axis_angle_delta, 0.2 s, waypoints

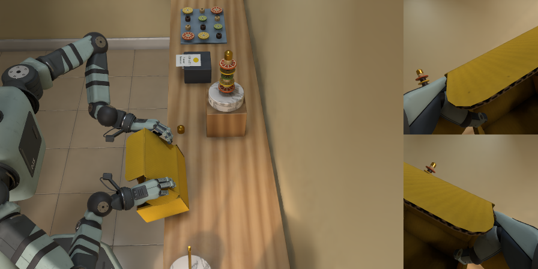R 480 -49 127, 55 47 -69, 79 -4 61, 46, tips 12 8 104, 20 67 105, 5 67 105, -9 34 55. L 475 120 127, 57 -45 -69, -79 -6 -61, 44, tips 12 -11 105, 20 -68 105, 5 -68 105, -8 -34 55. Base. Camera 542 -844 1219, 4 68 -74, 100 -6 0

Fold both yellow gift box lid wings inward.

right position: 1.1 0.3 -1.0; rotation: 0.04 1.00 0.00 2.0; gripper: 4.7; thumb: 0.0 0.1 0.0; index: 0.0 0.0 0.0; middle: 0.0 0.0 0.0; ring: 0.0 -0.2 0.2
left position: 0.9 -0.4 -1.0; rotation: 0.09 0.98 -0.19 2.6; gripper: 4.4; thumb: 0.0 -0.1 0.0; index: 0.0 0.0 0.0; middle: 0.0 0.0 0.0; ring: 0.0 0.1 0.0
base: 0.0 0.0 0.0
